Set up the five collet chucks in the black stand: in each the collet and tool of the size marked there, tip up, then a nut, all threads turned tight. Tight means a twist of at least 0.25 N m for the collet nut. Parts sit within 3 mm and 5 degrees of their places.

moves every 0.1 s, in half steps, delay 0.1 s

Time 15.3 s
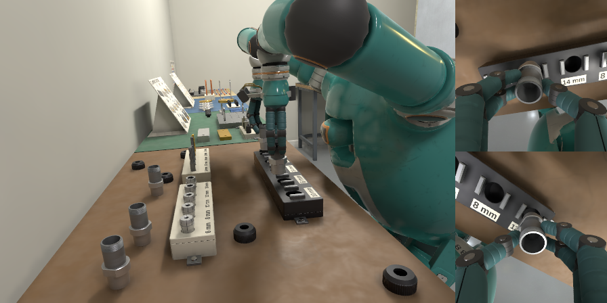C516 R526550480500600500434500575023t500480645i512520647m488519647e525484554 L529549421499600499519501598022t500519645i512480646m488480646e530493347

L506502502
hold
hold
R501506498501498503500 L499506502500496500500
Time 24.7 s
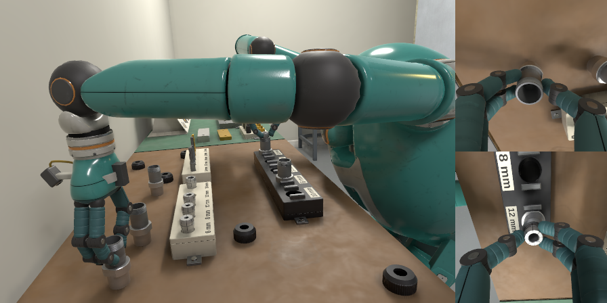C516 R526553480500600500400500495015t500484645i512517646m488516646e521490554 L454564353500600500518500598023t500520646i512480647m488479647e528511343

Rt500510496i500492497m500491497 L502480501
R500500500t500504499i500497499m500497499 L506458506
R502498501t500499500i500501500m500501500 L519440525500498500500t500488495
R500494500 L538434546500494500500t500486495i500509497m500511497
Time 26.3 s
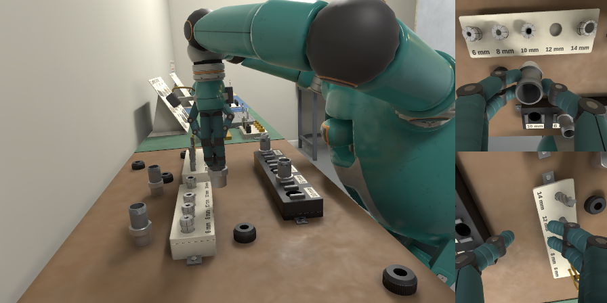C516 R485546457501600500401501514042t500470645i512528646m488529646e508491528 L495545401500600500501500600022t500520645i512481646m488479647e535498339

R409508450499512502500e482520417 L567504580501492498500
R411514451499512502500e487520408 L565502579500492500500
R416520454501512503500 L562502574500492500500
R423518457501510504500 L560502569501492498500
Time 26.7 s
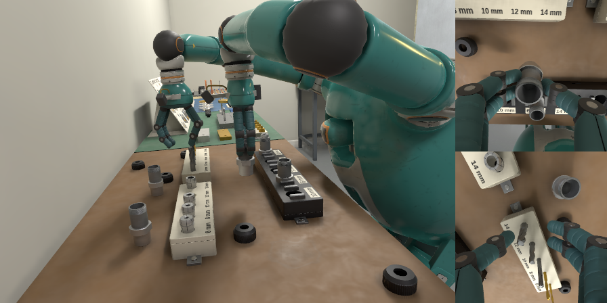C516 R463548445502600500403502526041t500470645i512528646m488529646e505497502 L511546421499600500493500600022t500520645i512481646m488479647e528495350

R439524466499508504500 L559504567501492498500e475482553
R457528476499506502500 L563506572500492500500e473480565
R475522488 L555508566500494500500e477484560
L539514548503496499500
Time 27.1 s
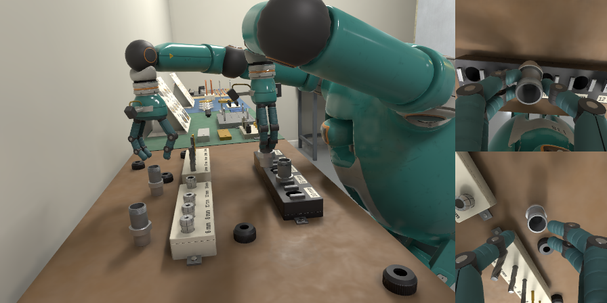C516 R452553438501600500405501531041t500470645i512528646m488529646e506501489 L523548434500600500488500599022t500520645i512481646m488479647e523492360

L522512524
R501498498499500502500 L508504507500498500500
R501500498 L500498500
hold
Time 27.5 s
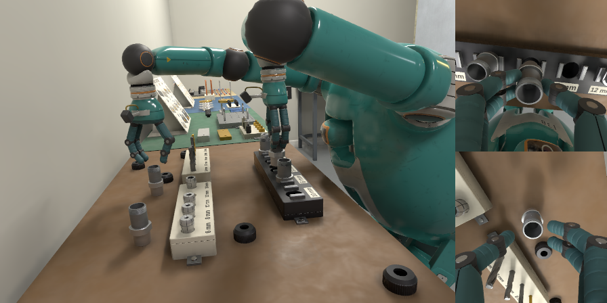C516 R451554438500600500405500531041t500470645i512528646m488529646e506503488 L528550441500600500485500599022t500520645i512481646m488479647e520491367

hold
R499510502 L499504502
R501526504 L501512503500498500500
R500536506t500502500i500499500m500499500 L501520503
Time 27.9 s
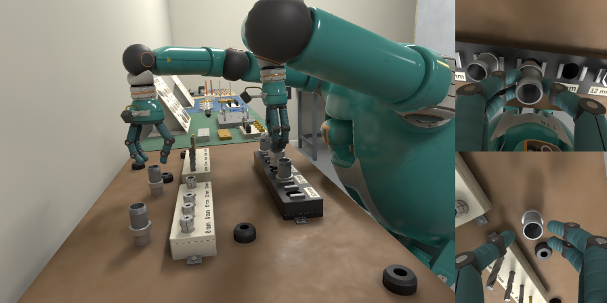C516 R451556438500600500405500531041t500470645i512528646m488529646e505504489 L528551441500600500485500599022t500520645i512481646m488479647e520492367

R499536502t500507498i500495499m500495499 L499524502
R500528500t500503500i500498500m500498500 L500526500
R503520499t500508498i500494499m500493499 L503524499
R500510500t500503501i500497501m500496501 L500518500
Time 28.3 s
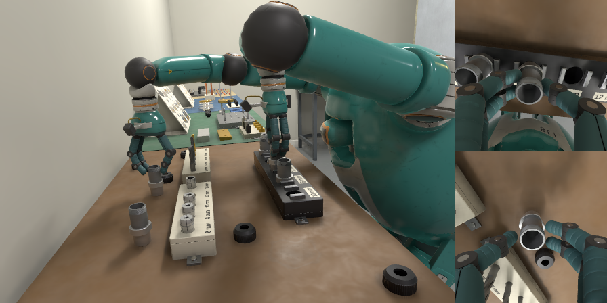C516 R451562438500600500405500531034t500475644i512525646m488526646e504506490 L528556441500600500484500599022t500520645i512481646m488479647e519495367

Rt500503501i500497501 L500512500
R500502500t500497501i500497501m500496501 L500508500
Ri500496500m500495500
R500502500i500495500m500499500
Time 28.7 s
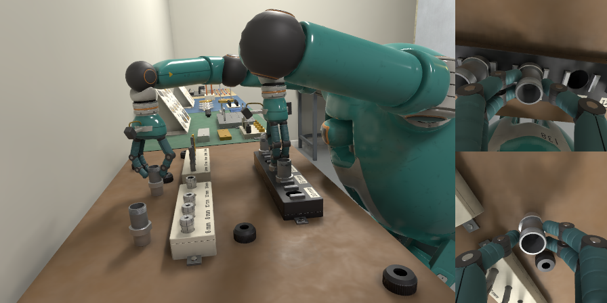C516 R451564438500600500405500531028t500476645i512522647m488521647e504507490 L528560441500600500484500599022t500520645i512481646m488479647e518497368

Rt500501500i500499500m500498499
Rt500508498i500496498m500494498
Rt500513496i500492497m500490497
Rt500512496i500491497m500490497
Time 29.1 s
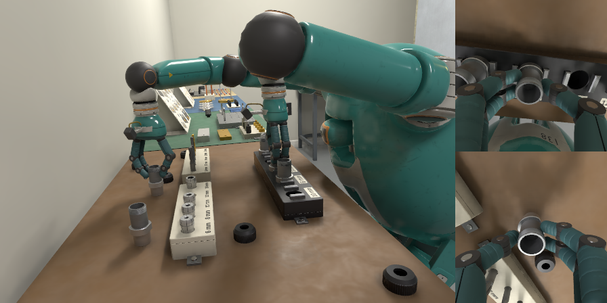C516 R451564438500600500405500531024t500478645i512519646m488519646e504507490 L528560441500600500484500599022t500520645i512481646m488479647e518497368

hold
Rt500509497i500493498m500491497 L500500500t500490496i500508498m500509497
L500498500t500497499i500502499m500503499
Lt500501500i500499500m500499500
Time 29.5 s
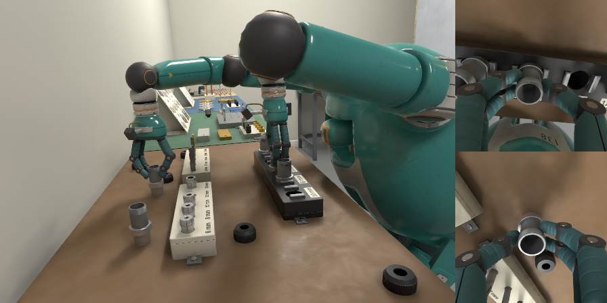C516 R451564438500600500405500531024t500479645i512519646m488519646e504507490 L528560441500600500484500599023t500520645i512480647m488479647e518497368

L500494500t500502500i500498500m500498500
L500488500t500503500i500497500m500497500
L502478501t500504500i500496500m500496500
R502494501 L499468497500498500500t500507500i500494500m500494500
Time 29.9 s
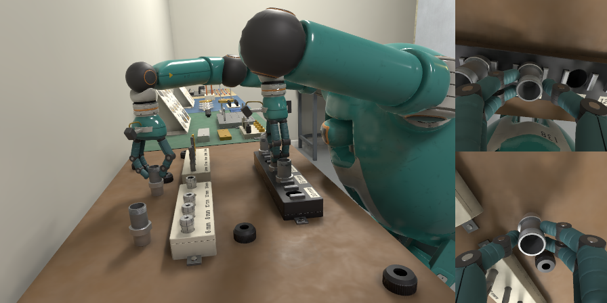C516 R451564438500600500405500531024t500479645i512519646m488519646e504507490 L528558441500600500484500599029t500523646i512477647m488476647e518496367

R502478501 L493456489500492500500m500496500
R506456502500498500500i500492498 L483454476500484500500
R520432504500488500500t500511497m500490497 L467468452500470500500e530480446
R537418510500480500500t500513496i500490497m500488496 L452486428500456500500i500499500
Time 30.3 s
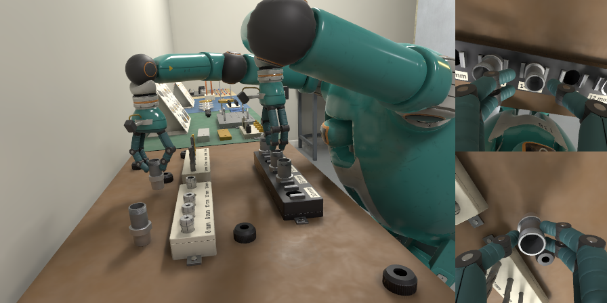C516 R453556439500600500404500527024t500478645i512518646m488519646e505502492 L524549435500600500471500596040t500529646i512472647m488472647e523491360

R550414514500472500500t500514495 L444500419500452500500
R562418517500466500500i500489496m500487496 L441508416498450499500
R569424520500462500500t500514495 L443508417498448499500
R577436520501456498500 L443508417499448502500
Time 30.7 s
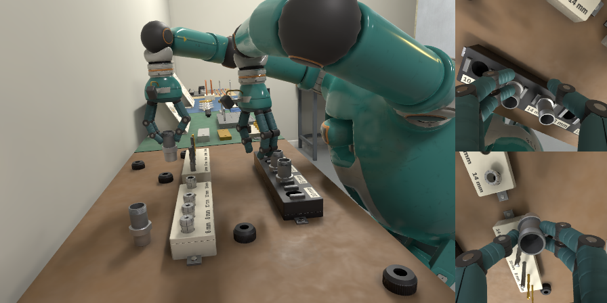C516 R466538443499600500400499502023t500479645i512518646m488518647e506491505 L511549417501600501437500578041t500529646i512472647m488472647e532493345

R587468523501450498500 L443508417499450502500
R595496526501446498500 L441508416498450499500t500496500i500504500m500504500
R598514527501444498500e507498563 L442508419498450499500t500495499i500504499m500504499
R598522527501444496500e508502555 L442510419497450501500t500497500i500503500e525504474
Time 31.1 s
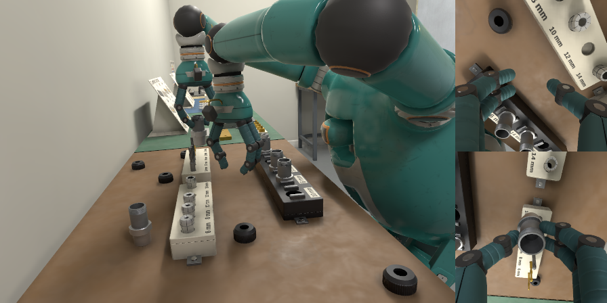C516 R483535448499600500405499468023t500479645i512518646m488518647e507489515 L500551401501600501415500552037t500528646i512473647m488473647e538496337

R597524526501446496500e506506548 L442508419499450502500t500495499i500505499m500505499e523502480
R597526525501446498500e506508542 L442508419499448502500t500500501i500501500m500501500
R597528526501446498500e505510537 L444512419497450501500t500501500
R595526526499446497500e505510531 L448514427497454501500
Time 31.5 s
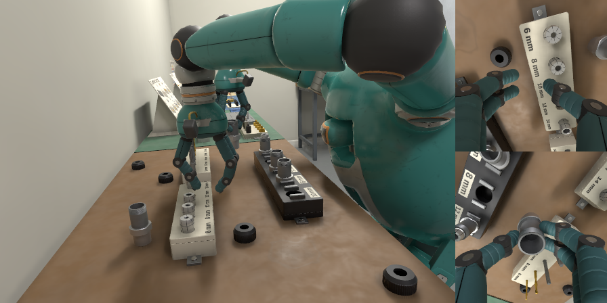C516 R504541454499600500426499432023t500479645i512518646m488518647e509489527 L487553382500600501401500516030t500524645i512477646m488477646e543497333

R593528525499446496500e503510522 L461520444500466500500t500501500m500499500
R587528523501450496500 L475520465499480502500
R564526516501464498500 L490512484499490502500
R541522511501478498500
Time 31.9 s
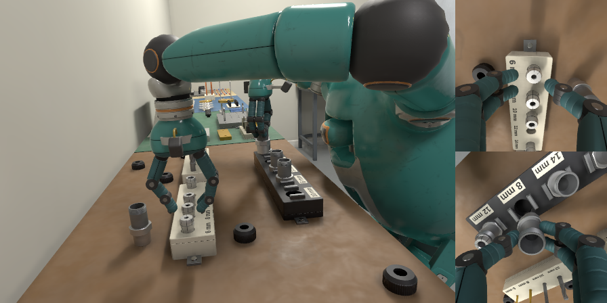C516 R524547459499600500457500410023t500479645i512518646m488518647e509492532 L480557372500600500400500493032t500526645i512476646m488476646e543499331

R520512504501490498500 L500500500
hold
hold
R500498500
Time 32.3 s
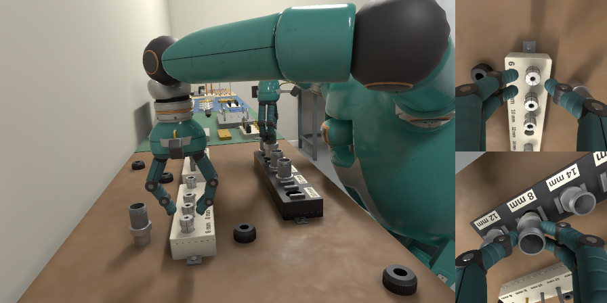C516 R527550460500600500464500407023t500479645i512518646m488518647e509493532 L480557371500600501400500492033t500526645i512476646m488476646e543499331

R500500500500498500500 L499502502
R498508499500494500500 L495508503
R498516499500492500500i500490497 L493516502t500499500
R498522499 L496522501t500495499i500503500m500503500
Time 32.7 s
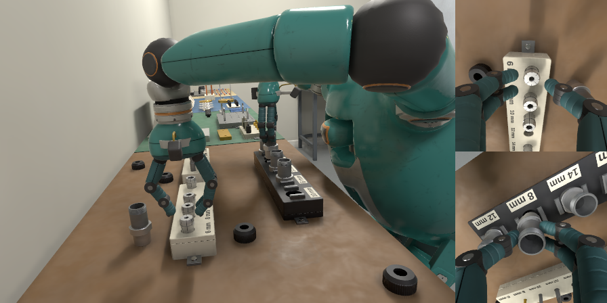C516 R527552460500600500467500406023t500479645i512518646m488518647e508495532 L479559372500600500400500492032t500526645i512476646m488476646e542500332

R500526500 L497520501t500499500i500500501m500499500
R502524501 L499516502t500494498i500504499m500504499
R502522501 L500512500t500497500i500504500m500503500
R500516500 Lt500497501i500505500m500504501
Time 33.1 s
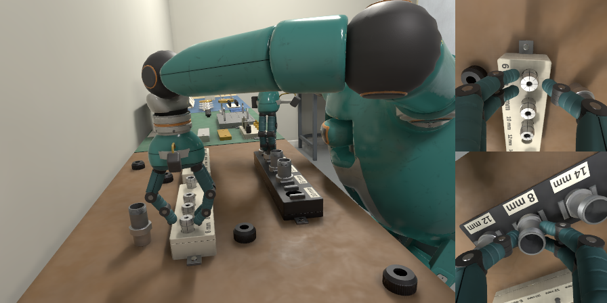C516 R527558460500600500467500405023t500479645i512518646m488518647e507499532 L478562372500600500400500493024t500521644i512479646m488479646e542502332

R500510500 L500502500t500498501i500504500m500503501
L500502500t500496500i500505500m500504500
Lt500495500i500505500m500505500
R500498500 Lt500501500i500499500m500505500
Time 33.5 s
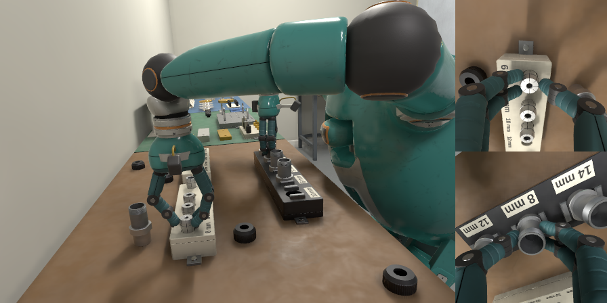C516 R527560460500600500467500405023t500479645i512518646m488518647e507500532 L478563372500600500400500493018t500518646i512483647m488482647e542502332

Lt500499499i500502499m500501499
L500502500t500493497i500506498m500505498
Lt500488496i500509497m500507497
hold
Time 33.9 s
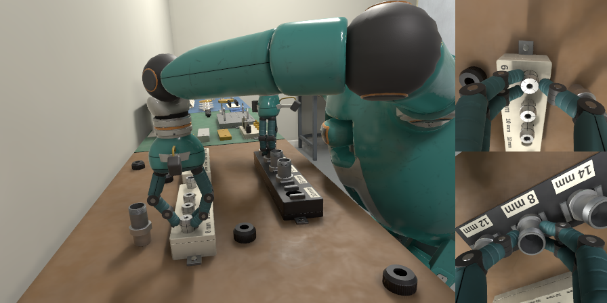C516 R527560460500600500467500405023t500479645i512518646m488518647e507500532 L478563372500600501400500493016t500517645i512484646m488484646e542502332

Ri500491497
R500500500t500507498i500496499m500494498 L502486501
R500498500t500499500i500501500m500501500 L502466501
R500496500t500498500i500502500m500502500e502490501 L513452512
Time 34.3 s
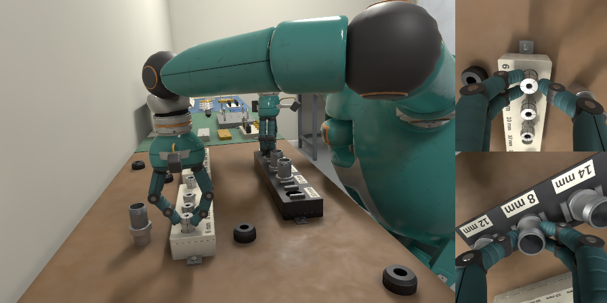C516 R527560460500600500467500405025t500478645i512519647m488519647e507500532 L479560372500600500400500493016t500517645i512484646m488484646e542501332

R500494500t500498500i500503500m500503500 L534448532
R500484500t500497500i500504500m500504500 L555456553t500489496i500509497m500508497
R500472500t500493500i500508500m500508500 L569472566t500488495i500511496m500509496
R491458501500504500500t500495500 L576480572t500486494i500512496m500510496
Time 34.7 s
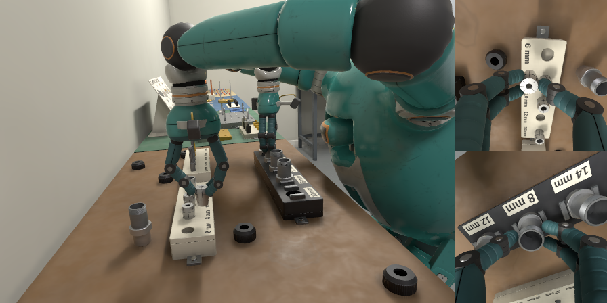C516 R527556460500600500467500405034t500473645i512524647m488524647e508497532 L490551383499600500400499493015t500517645i512484646m488484646e544496331

R479450502500514500500 L576484572
R450458505500530500500 L577486575
R417474509500550500500e510490520 L577486575e490478520
R398488510500560500500e508496515 L577484575499500497500e483472528
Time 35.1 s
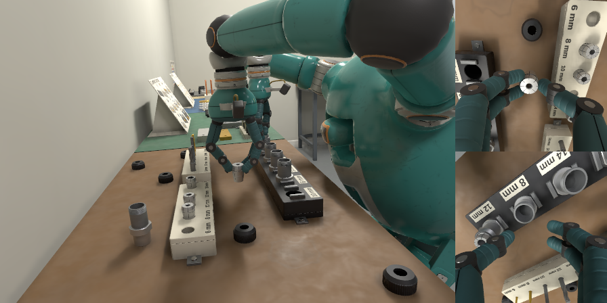C516 R519548461500600500452500412041t500470645i512528647m488528647e509494534 L505548397499600500400499493015t500516645i512484646m488484646e544494333

R392496510500564500500e502502507 L579484575e479470533
R394500510499564502500e499504502 L578486573
R393502512501564503500t500501500i500499500m500499500e495506494 L576488572
R394502510501564503500t500505500i500495500m500494500e492506485 L563496560
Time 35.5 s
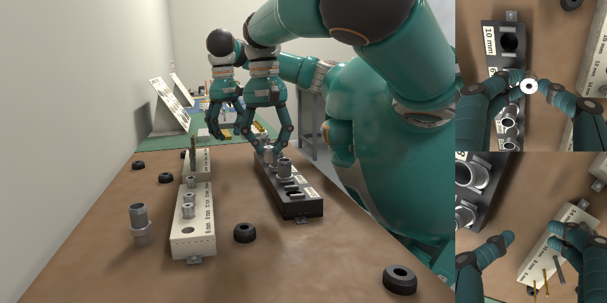C516 R492547463501600500413500451041t500470645i512528647m488528647e510494536 L524545416500600499400500493015t500516645i512484646m488484646e538486343

R396506509499564502500e489506475 L544510541
R412512508499552502500t500505500i500495500m500494500e490510480 L524514522
R440516504501536503500t500505500i500495500m500495500e491512482 L508506509
R468516502501522503500t500502500i500499500m500498500e495506490
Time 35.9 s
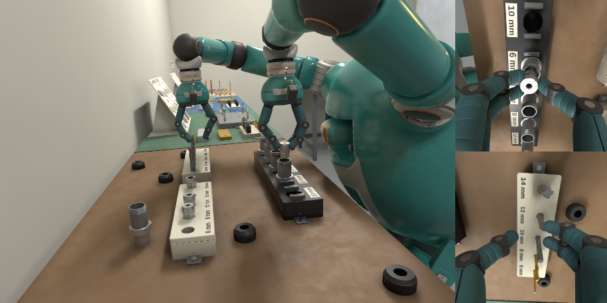C516 R475548465501600500401501485030t500476645i512523647m488522647e508496532 L530546422500600499400500493015t500516645i512484646m488484646e535484347

R487508500t500507498i500495498m500494498
Rt500503499i500498499m500497499
R502504501t500507498i500495499m500494498
Rt500500501i500500501m500500501
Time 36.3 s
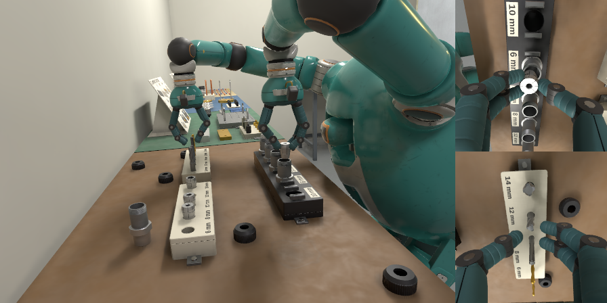C516 R472550465500600500400500491019t500482644i512519645m488517646e507497531 L530547422501600500400501493015t500516645i512484646m488484646e535484347

R502508501t500504499i500497499m500497499 L498504499
R502526501t500496501i500502501m500504501 L496512501
R501538503m500503501 L496520501
R500538500 L498522499
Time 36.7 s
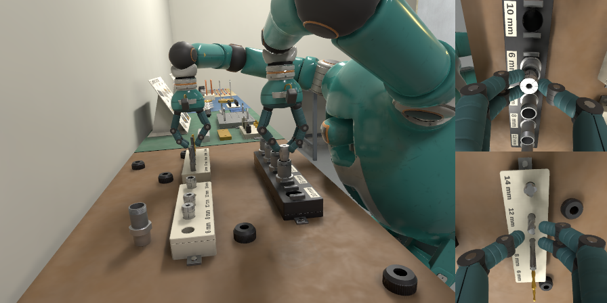C516 R472555465500600500400500491021t500481645i512519646m488518646e507499531 L530549422501600500400501493015t500516645i512484646m488484646e534485347

R500526500 L500520500
R502512501 L500516500
L500510500
L500504500
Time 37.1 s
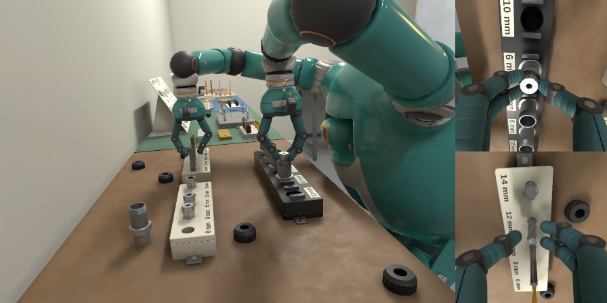C516 R473558465500600500400500491023t500479645i512519646m488519647e506501532 L529553422501600500400501493015t500516645i512484646m488484646e533487347

hold
hold
R496502499m500499500
R496504499t500503499i500497499m500497499
R498506499t500502501i500498500m500499500
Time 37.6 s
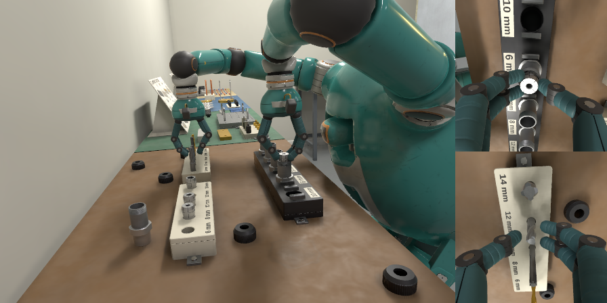C516 R472559465500600500400500491022t500480645i512519646m488518647e506501531 L529553422501600500400501493015t500516645i512484646m488484646e533487347

Rt500503499i500497499m500497499
R500504500t500501501i500498501m500497501
R500504500t500504500i500496500m500496500
Rt500503501m500496501
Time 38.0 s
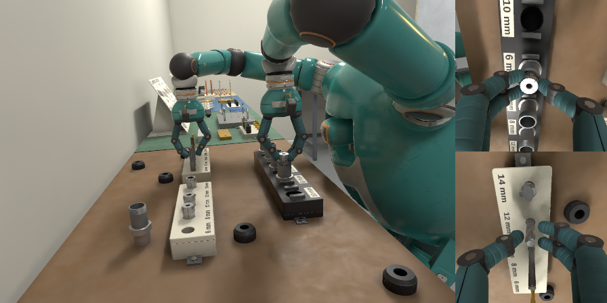C516 R472560465500600500400500491017t500482645i512517646m488516647e506501531 L529553422501600500400501493015t500516645i512484646m488484646e533487347

R500502500t500504500i500495500m500495500
Rt500504500i500496500m500495500
Rt500505500i500496500m500494499
Rt500505500i500495500m500494500
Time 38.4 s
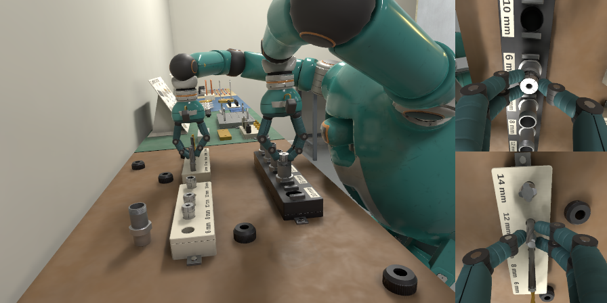C516 R472560465500600500400500491006t500487645i512512647m488509647e506501531 L529553422501600500400501493015t500516645i512484646m488484646e533487347

Rt500499500i500501500m500495500
Rt500505498i500495498m500497499
Rt500511495i500491496m500494496
Rt500515493i500488495m500492495 Lt500490496i500509497m500507498
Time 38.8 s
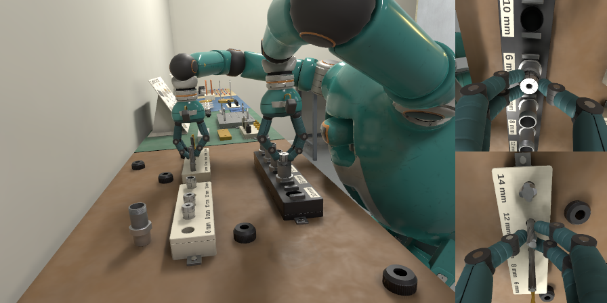C516 R472560465500600500400500491002t500489645i512512647m488504646e506501531 L529553422501600500400501493015t500516645i512484646m488484646e533487347

R500494500t500512494 Lt500497499i500503499m500502499
R500484500t500512494i500486494m500495498 L500500500t500501500i500499500m500499500
R498470499 L500496500t500502500i500498500m500498500
R500458500t500510496i500487495m500498499 L500494500t500502500i500496500m500497500
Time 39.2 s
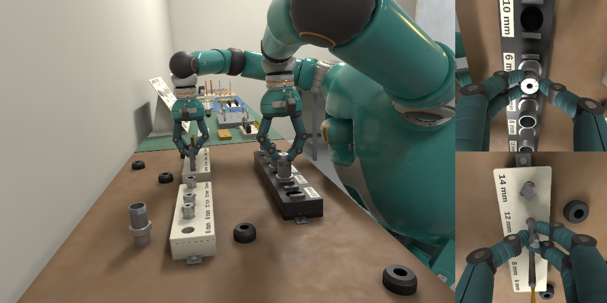C516 R472557465500600500400500491000t500491644i512512647m488500643e506500531 L529553422501600500400501493019t500519645i512483646m488483646e533487347

R500454500t500505498i500491497m500502501 L500492500t500503500i500496500m500496500
R500456500t500507497i500490496m500501500 L500492500t500505500i500494500m500494500
R500464500t500508496i500488495m500499499 L500488500t500505500i500495500
R500476500t500510496i500487495m500497499 L500486500
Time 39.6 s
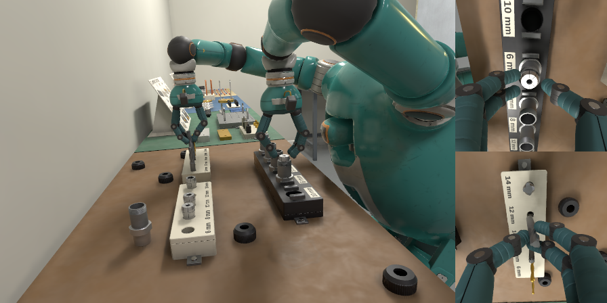C516 R472547465500600500400500491000t500491645i512512647m488501644e507496531 L529550422501600500400501493029t500523645i512477646m488477646e533486347

R500488500t500511495i500486494m500496498 L500492500
Rt500512495i500485494 Lt500501500
Rm500496498
hold
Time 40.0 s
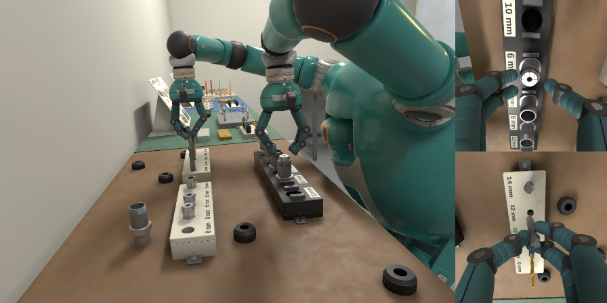C516 R472546465500600500400500491000t500492645i512512647m488500643e507496530 L529549422501600500400501493032t500525645i512476646m488476646e534486347

R504500501 L497498501
R521496507 L483488501
R542490513497500501500i500484493e518482535 L465480499
R569482520497500503500e527476548 L435488500
R592476527497500503500 L409502503
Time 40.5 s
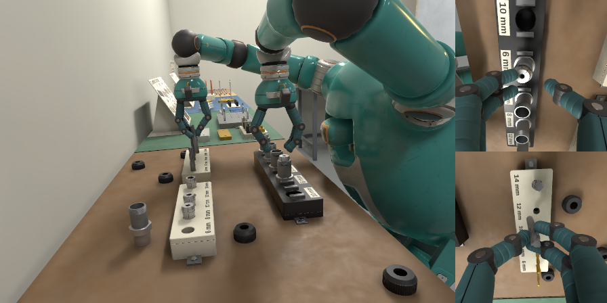C516 R478544467499600499400499491000t500492645i512512647m488500643e511493537 L524547421501600500400501493032t500525645i512476646m488476646e533487348

R600474530497500503500 L395512500499500502500
R602474530497500501500 L392516502e476516522
R602474528497500501500 L395518500
R602474528 L395518500
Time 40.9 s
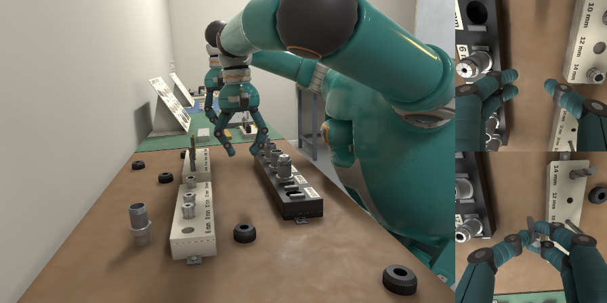C516 R498540473496600497400496491000t500492645i512512647m488500643e517489547 L504549422501600500400501492032t500525645i512476646m488476646e529490351

R600478530498500499500e542478541 L394520502
R596480528497500501500 L401522502
R575494522497500501500 L424526501
R548508513497500501500 L451526501
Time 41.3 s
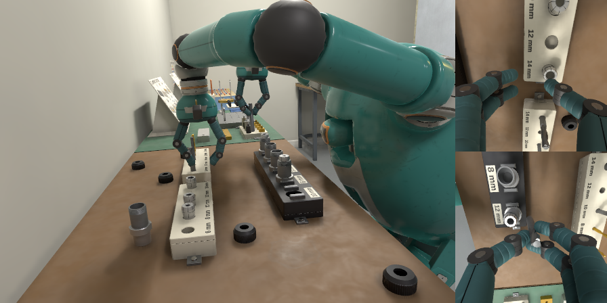C516 R519535480493600495401493491000t500492645i512512647m488500643e526485556 L481553422501600500400501492032t500525645i512476646m488476646e522496359

R523508505 L475516500
hold
R500500500501500498500
R500500500
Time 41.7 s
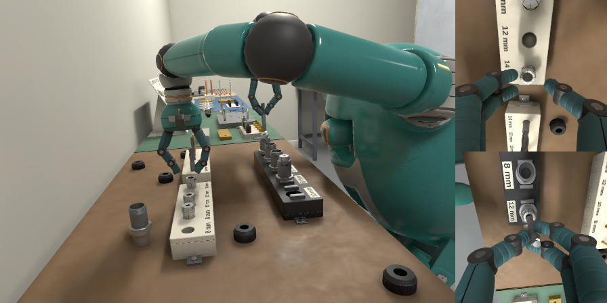C516 R526536481492600494401492491000t500492645i512512647m488500643e528485559 L474556421500600500400500492032t500525645i512476646m488476646e520498362

L500502500
R500500500 L502506501
R500502500 L504510501
R500504500t500510495i500483492 L504510501
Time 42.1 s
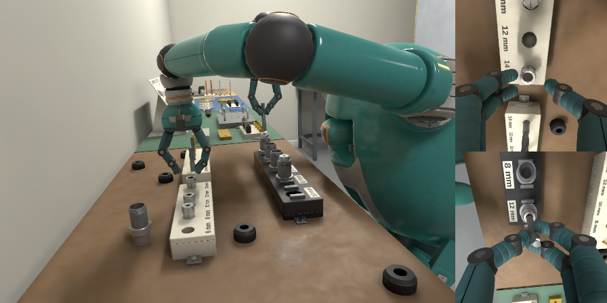C516 R526536481493600494401493491000t500492645i512512647m488500643e528485559 L474557422500600500400500493032t500525645i512476646m488476646e520499362

R500504500 L502510501
R500504500 L502512501t500498500i500501500m500501500
R500504500 L502512501t500493498i500505499m500504499
R500504500 L500512500t500498500i500502500m500501500
